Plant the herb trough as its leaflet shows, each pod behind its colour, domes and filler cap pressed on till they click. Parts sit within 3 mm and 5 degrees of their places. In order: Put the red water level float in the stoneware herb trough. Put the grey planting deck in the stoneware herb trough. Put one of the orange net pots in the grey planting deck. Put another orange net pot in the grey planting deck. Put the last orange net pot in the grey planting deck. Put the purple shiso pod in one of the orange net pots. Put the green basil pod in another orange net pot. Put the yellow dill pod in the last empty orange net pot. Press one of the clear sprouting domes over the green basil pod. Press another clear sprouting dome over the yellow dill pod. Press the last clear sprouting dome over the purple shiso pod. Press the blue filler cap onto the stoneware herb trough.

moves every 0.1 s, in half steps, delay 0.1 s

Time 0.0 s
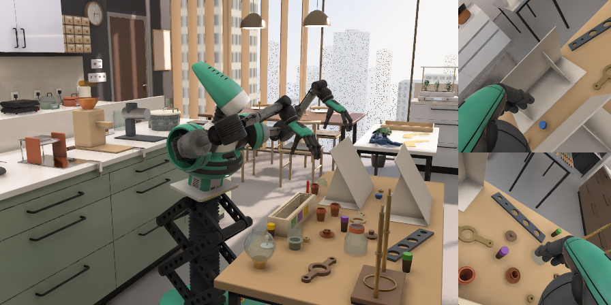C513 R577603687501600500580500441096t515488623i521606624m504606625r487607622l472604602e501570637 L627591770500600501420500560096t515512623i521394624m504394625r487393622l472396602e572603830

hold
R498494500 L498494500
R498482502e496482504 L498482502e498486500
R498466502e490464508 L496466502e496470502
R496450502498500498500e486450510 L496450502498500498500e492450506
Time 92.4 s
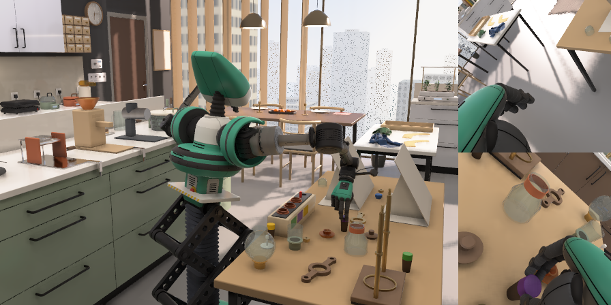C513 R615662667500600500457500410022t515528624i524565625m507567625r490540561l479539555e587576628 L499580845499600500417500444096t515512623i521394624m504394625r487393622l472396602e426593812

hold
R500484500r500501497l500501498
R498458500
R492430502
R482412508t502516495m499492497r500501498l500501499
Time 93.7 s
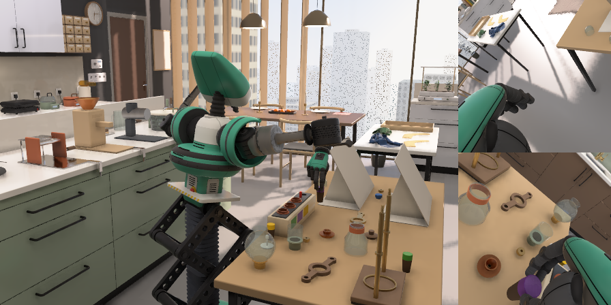C513 R586633677501600500457500410022t515528624i524565625m506566625r490542556l478542551e583569622 L499580845499600500417500444096t515512623i521394624m504394625r487393622l472396602e426593812

R402494535e510480534
R406498533e512486540
R424508527e510486540
R452528516
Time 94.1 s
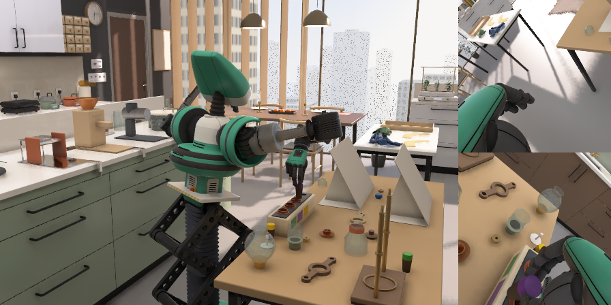C513 R567632684501600500457500410022t515528624i524565625m506566625r490542556l478542551e585565630 L499580845499600500417500444096t515512623i521394624m504394625r487393622l472396602e426593812

R478530508
R494518502
hold
hold
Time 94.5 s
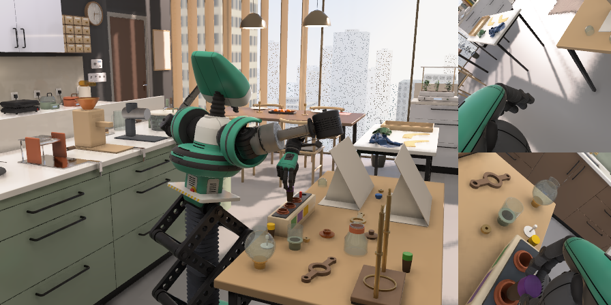C513 R563637685500600500457500410022t515528624i524565625m506566625r490542556l478542551e586565633 L499580845499600500417500444096t515512623i521394624m504394625r487393622l472396602e426593812

hold
R498506498
R500512496502500502500
R500520496
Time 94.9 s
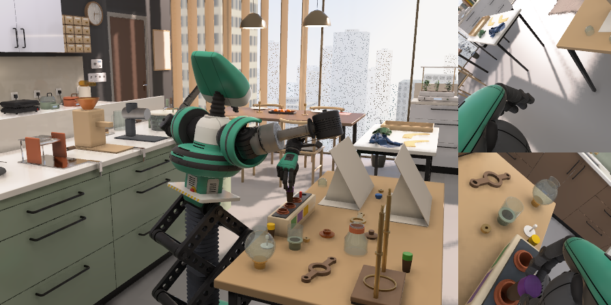C513 R562638685500600500457500410022t515528624i524565625m506566625r490542556l478542551e586566632 L499580845499600500417500444096t515512623i521394624m504394625r487393622l472396602e426593812

R500524498
R500532500
R500540500
R500542500
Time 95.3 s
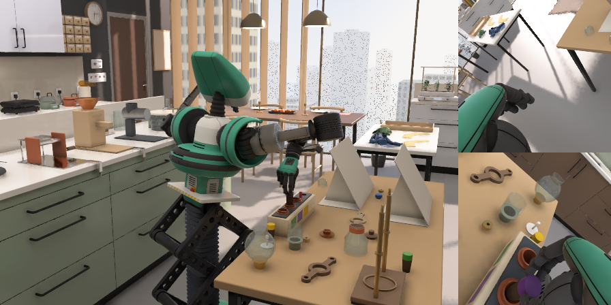C513 R563644685499600501457500410022t515528624i524565625m506566625r490542556l478542551e587569633 L499580845499600500417500444096t515512623i521394624m504394625r487393622l472396602e426593812

R500538500
R500530500
R498522500
hold
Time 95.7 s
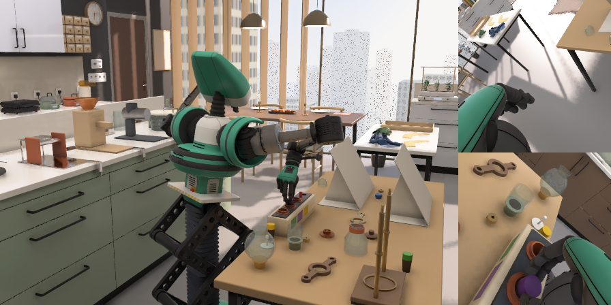C513 R563651685499600501457500410022t515528624i524565625m506566625r490542556l478542551e588572635 L499580845499600500417500444096t515512623i521394624m504394625r487393622l472396602e426593812

R500502498
hold
hold
R500500500t501516496r500501500
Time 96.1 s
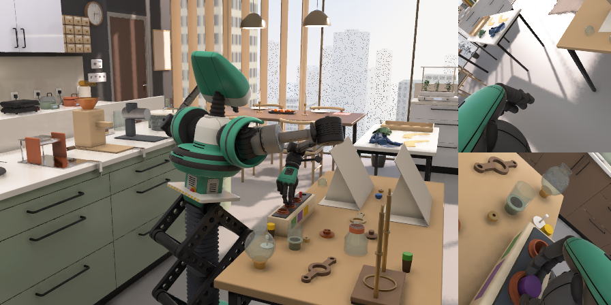C513 R563652685499600501457500410022t515528624i524565625m506566625r490542556l478542551e588572635 L499580845499600500417500444096t515512623i521394624m504394625r487393622l472396602e426593812

Rt500512497i499493498m500494498
Rt500504499i500498499m500498499r500501500
Rt500499500i500501500m500501500r500499500
Ri500502500r500499500
Rt500498500i500502500m500502500
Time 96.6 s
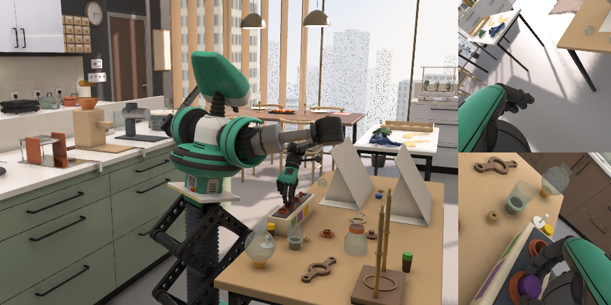C513 R563652685499600501457500410026t515526624i524567625m506568625r490542556l478542551e588572635 L499580845499600500417500444096t515512623i521394624m504394625r487393622l472396602e426593812

Rt500498500i500502500m500503500
Rt500494500i500506500m500506500r500500501l500499501
Rt500491500i500509500m500509500r500499502
Ri500508500m500507500r500499506l501498505
Rr500499505l501499504
